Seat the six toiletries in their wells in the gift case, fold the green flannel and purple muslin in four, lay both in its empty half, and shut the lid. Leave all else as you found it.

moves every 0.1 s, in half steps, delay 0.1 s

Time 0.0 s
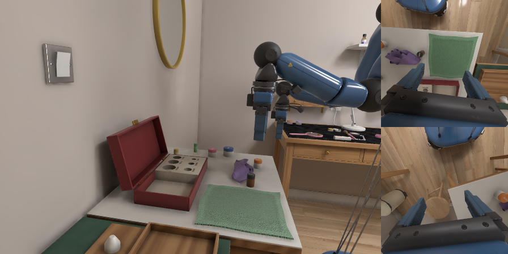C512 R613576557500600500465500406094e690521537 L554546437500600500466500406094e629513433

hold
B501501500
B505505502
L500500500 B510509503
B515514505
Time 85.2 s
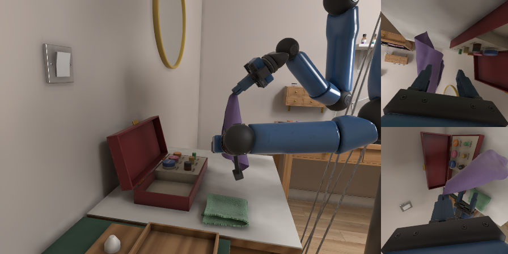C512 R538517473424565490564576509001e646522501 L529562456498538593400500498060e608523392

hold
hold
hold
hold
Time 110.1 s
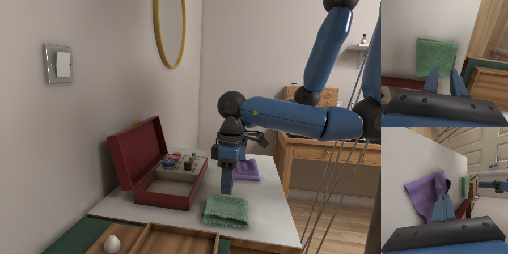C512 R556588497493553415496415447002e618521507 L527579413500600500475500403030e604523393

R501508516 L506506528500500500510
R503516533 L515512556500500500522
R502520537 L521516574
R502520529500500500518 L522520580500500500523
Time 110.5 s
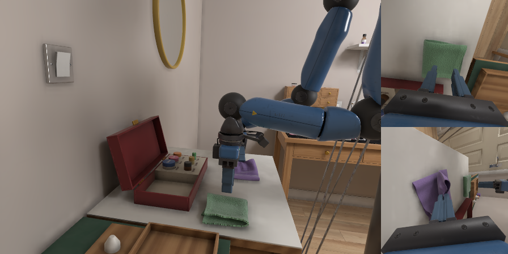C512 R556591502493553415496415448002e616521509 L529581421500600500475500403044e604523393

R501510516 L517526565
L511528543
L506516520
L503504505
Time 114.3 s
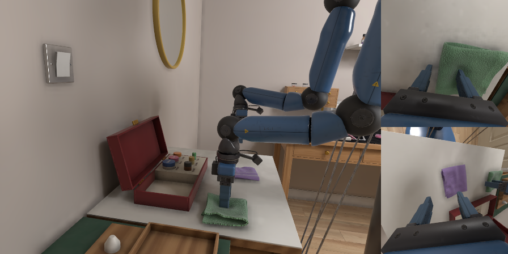C512 R558574523496587452493452413060e623522504 L530599434500600499477499403060e598522397

hold
L502510500504502499460
L503510503504502499490
L505512503502500498490
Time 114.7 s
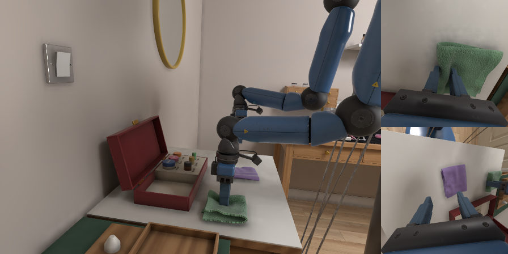C512 R558574523496588452493452413060e623522504 L529599433499600499476499403021e598522397

L506512501502500498490
L506512501503500497490
L506512501503500497490
L504512499500500498492
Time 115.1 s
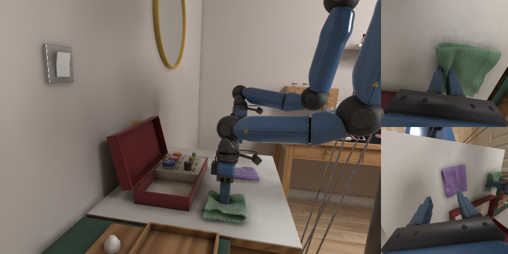C512 R558574523496588452493452413060e623522504 L529599434500600500477500403015e598522397

L504512499500502498492
L504514499500502498493
L504514499500500498493
L504512499500500498493
hold
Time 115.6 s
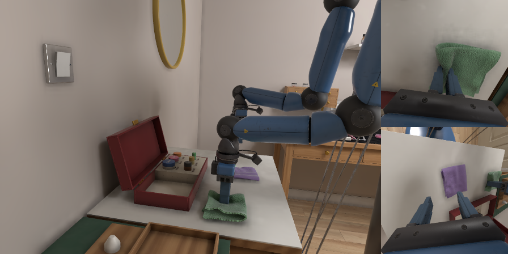C512 R558574523496587452493452413060e623522504 L529599434499600500476500403013e598522397

L505514497
hold
L505510497500498498500
L502500498500482498500
L500488500500466498500
L500474502500454498500
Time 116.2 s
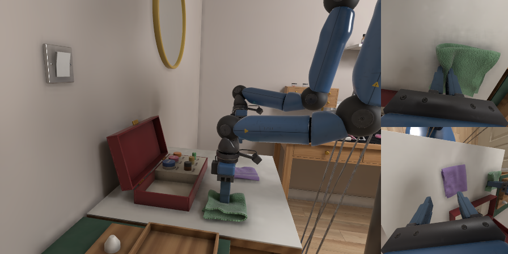C512 R558574523496587452493452413060e623522504 L529598434500600500482500402012e598522397

L499464504500446500500
L497458505498444500500
L497458505498444500500
L495460505500444500500
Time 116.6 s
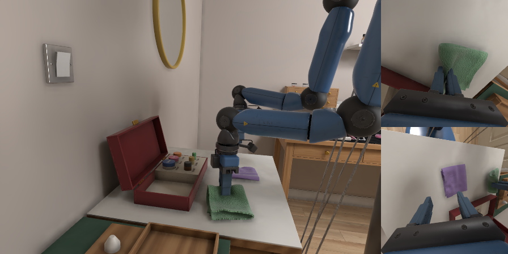C512 R557574523497588452493452413060e623522504 L529591435500600500520500402011e598522397

L492464507500444500500
L486466507500444500500
L482470508500446500500
L477472511500444500500
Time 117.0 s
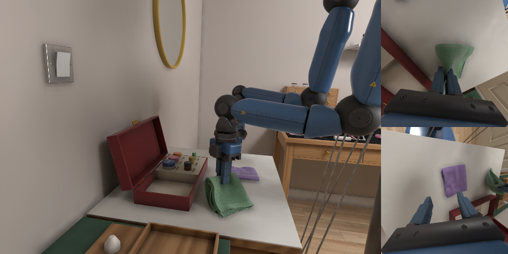C512 R558574523496588452493452413060e623522504 L527583436500600500558500419011e597522398

L475476513500444500500
L472480515500444500500
L468482516500446500500
L452486516500450500500
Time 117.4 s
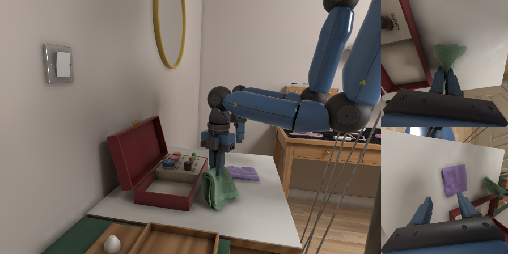C512 R558574523496588452493452413060e623522504 L521577439500600500586500450011e591521401

L435494519500458500500
L424506519502474500500
L421516518502490502500
L425522517501496504500
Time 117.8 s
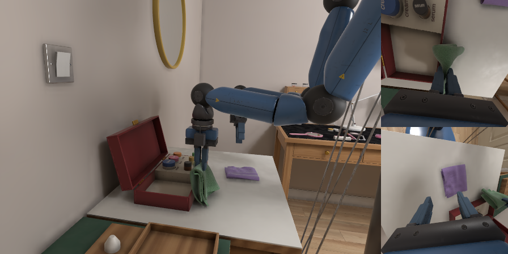C512 R558574523496588452493452413060e623522504 L508576443500600500597500477011e579516407

L431528516502498509500
L438534513506500511500
L444536513507500514500
L448540512507500516500
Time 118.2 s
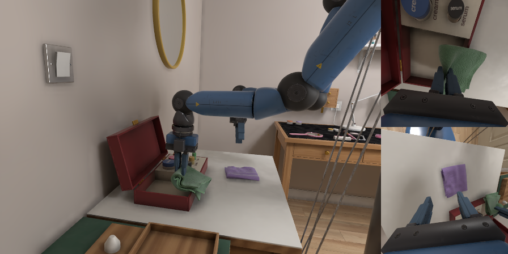C512 R557574523496588452493452413060e623522504 L492583447496600502598504479011e566509412

L450542512507500516500
L453542510507500516500
L459536510507500516500
L478520506
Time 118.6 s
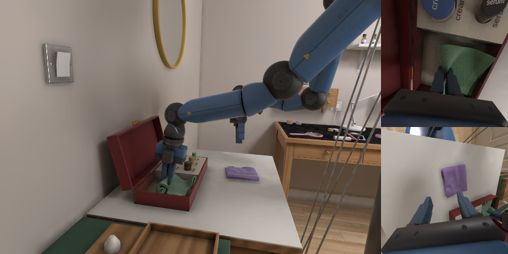C512 R558574523496588452493452413060e623522504 L481592449486599507597515479011e557503415

L494506501
hold
hold
hold
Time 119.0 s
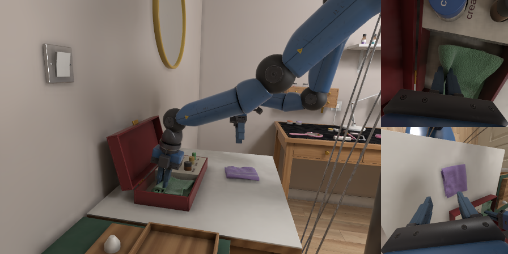C512 R558574523496588452493452413060e623522504 L478594450482598508596519480011e554500416

hold
hold
L500500500500500502518
hold
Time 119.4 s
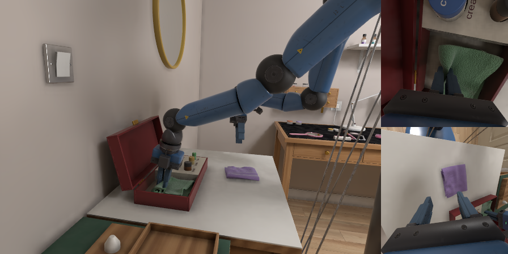C512 R557574523497587452493452413060e623522504 L478595450482598508596519480011e554500416

hold
hold
hold
hold
hold
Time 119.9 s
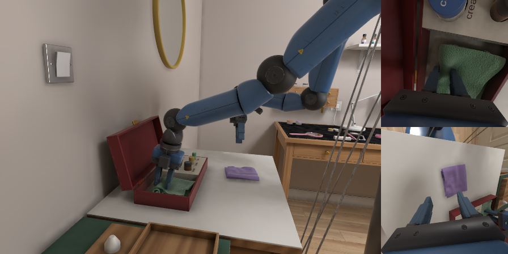C512 R557574523496588452493452413060e623522504 L478595450481598508596520480029e554501416

hold
L502496500
L502470500500502500500
L507442504500506500503
L534434513500518500503
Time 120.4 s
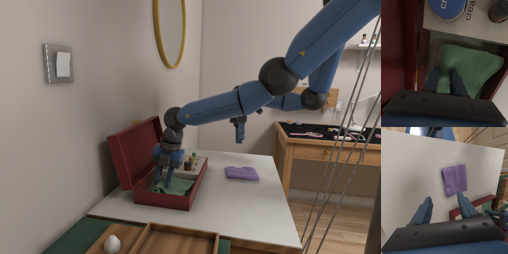C512 R557574523497587452493452413060e623522504 L478592450481598508596520479029e556503415

L562442525498532500504
L582470536496544499500
L592494540495550497507
L596504541495552497500
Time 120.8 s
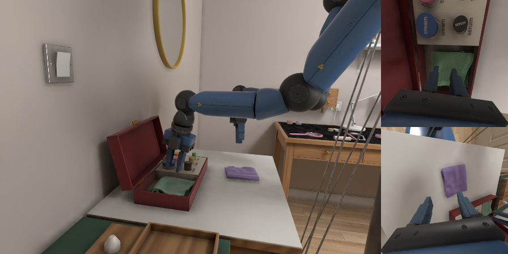C512 R558574523497587452493452413060e623522504 L490580455483598511589520458029e570512412

L594506540494552499503
L596508541497552497500
L596506541497550497500
L596504539497550497500
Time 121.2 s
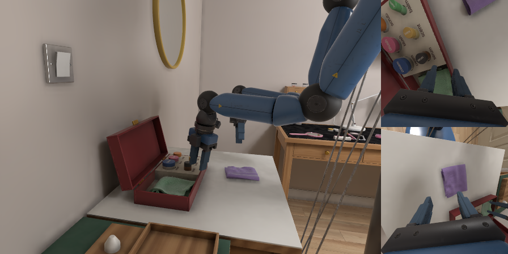C512 R557574523497587452493452413060e623522504 L511582464489599512566516426038e582517410

L596506539495552497504
L594506540494550499500
L592506540496550499500
L594508538497550497500
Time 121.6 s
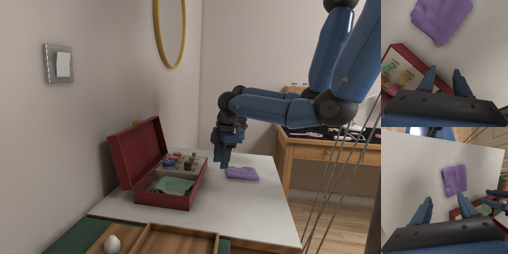C512 R558574523497588452493452413060e623522504 L532583473495599511533512406042e591519409

L591508536497548497504
L572516528497540497500
L551520521498528498500
L524514511
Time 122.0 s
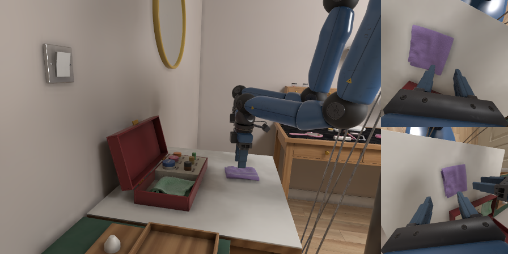C512 R558574523496588452493452413060e623522504 L551585480500600509498509400046e596520409

L506504501500504500500
L500500500
hold
L500504500
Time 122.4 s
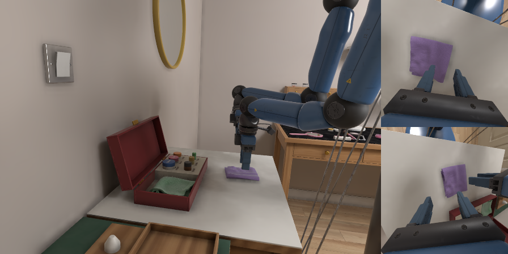C512 R557574523497588452493452413060e623522504 L554587482500600509492509401046e597520410

L497524503500502500500
L495544505500506500500
L495544505
L495538503500502500500
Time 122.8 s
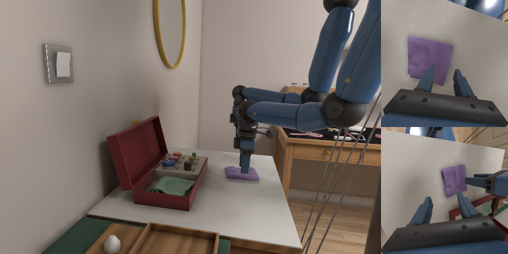C512 R558574523496588452493452413060e623522504 L554592482501600509490509401046e596520411

L498534502
L500528500
L502516498
hold
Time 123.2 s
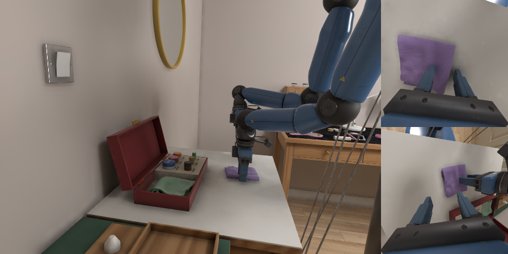C512 R557574523497588452493452413060e623522504 L553600483501600508489508401046e594519413

L500502500500500500460
L500502500500500498460
L500502500500500500460
hold
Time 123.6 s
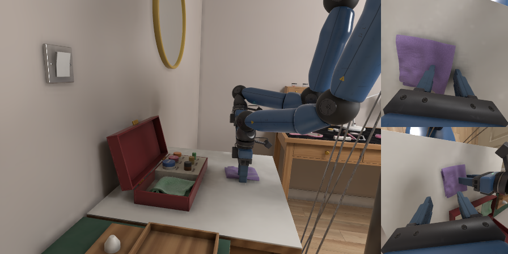C512 R558574523496588452493452413060e623522504 L553601483501600508489508401046e594519414

L502502500502500500468
hold
hold
hold
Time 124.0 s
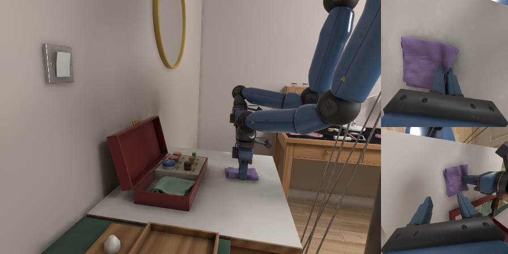C512 R558574523496588452493452413060e623522504 L553601483501600509489509401011e595519413

hold
hold
L497488487498520500500
L491474474498538502500
L487466465498548502500
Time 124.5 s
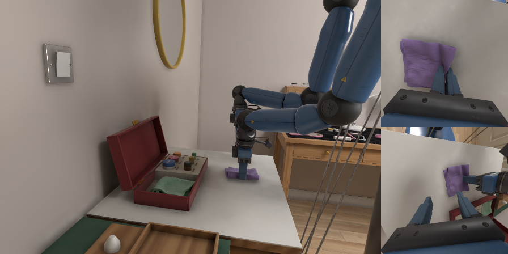C512 R558574524496587452493452413060e623522504 L553599481501600508478508403007e595519413

L486460460498554502500
L486458460497556503500
L486458460497558503500
L482460459498558502500
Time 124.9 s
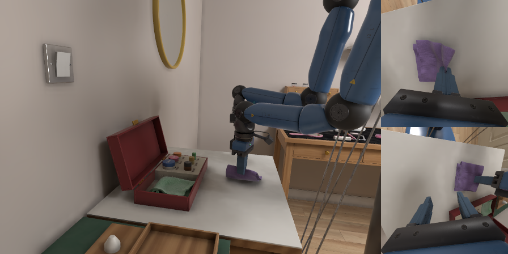C512 R558574523496587452493452413060e623522504 L550590472502600506441506419003e597521407

L476462458498556502500
L467466454497556503500
L455468452497558503500
L440472446497558503500
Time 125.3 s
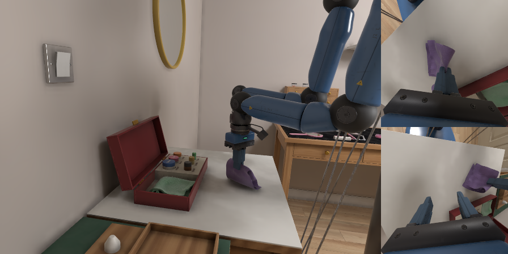C512 R558574523496587452493452413060e623522504 L543582463503600504413504452003e598521403

L428478444497556503500
L425480441497556503500
L422480443497556503500
L415484449497552503500
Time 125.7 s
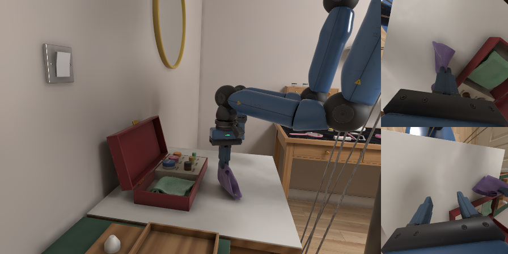C512 R558574523496587452493452413060e623522504 L528577450502600501400502493003e593521403

L410490460497544503500
L410496483500528502500
L411504504500514502500
L415514515501506504500
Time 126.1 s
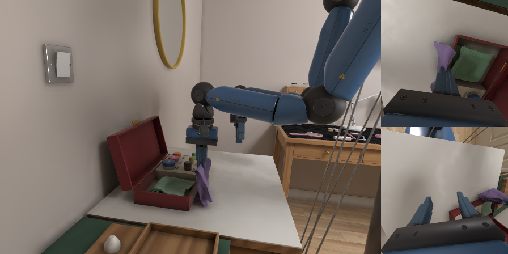C512 R558574523496588452493452413060e623522504 L508575443501600500402501520003e581517406

L421520518503502507500
L429524518504500511500
L435526515505500513500
L440530514507500516500
